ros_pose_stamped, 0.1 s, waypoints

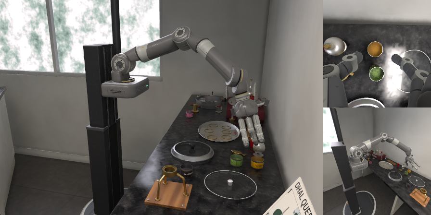R 813 -266 137, 37 -16 -92, -3 -99 16, 63, tips 0 -44 176, 30 125 157, 0 43 178, -30 122 160. Base. Camera 764 -1422 604, -30 91 -29, 95 31 -1
pose: {position: {x: 0.8132, y: -0.2660, z: 0.1368}, orientation: {x: 0.979, y: -0.001, z: 0.187, w: 0.083}}
gripper: {position: 0.0635}
thumb: {thumb_x: 0.0000, thumb_y: -0.0441, thumb_z: 0.1760}
index: {index_x: 0.0303, index_y: 0.1248, index_z: 0.1569}
middle: {middle_x: 0.0000, middle_y: 0.0427, middle_z: 0.1784}
ring: {ring_x: -0.0303, ring_y: 0.1217, ring_z: 0.1597}
base: {forward: 0.0000, left: 0.0000, turn_left: 0.000}

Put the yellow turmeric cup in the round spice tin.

pose: {position: {x: 0.8227, y: -0.2786, z: 0.1118}, orientation: {x: 0.980, y: 0.022, z: 0.180, w: 0.087}}
gripper: {position: 0.0639}
thumb: {thumb_x: 0.0000, thumb_y: -0.0443, thumb_z: 0.1761}
index: {index_x: 0.0303, index_y: 0.1241, index_z: 0.1569}
middle: {middle_x: 0.0000, middle_y: 0.0430, middle_z: 0.1785}
ring: {ring_x: -0.0303, ring_y: 0.1250, ring_z: 0.1565}
base: {forward: 0.0001, left: 0.0000, turn_left: 0.000}
